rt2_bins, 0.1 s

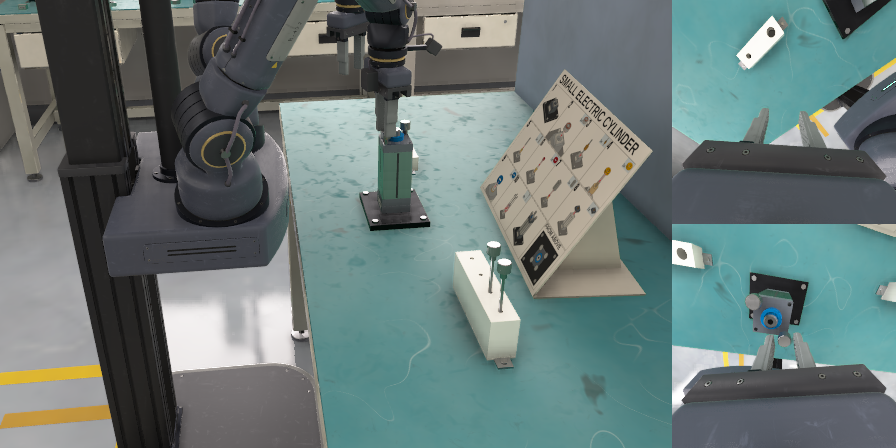R 366 -20 191, 0 0 -100, 24 -97 0, 27. L 340 273 224, 0 0 -100, -71 -71 0, 43. Base. Camera 136 -1270 680, 9 87 -48, 99 -11 -1

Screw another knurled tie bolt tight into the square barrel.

0 128 128 128 128 128 151 232 128 128 128 128 128 128 155 128 128 128
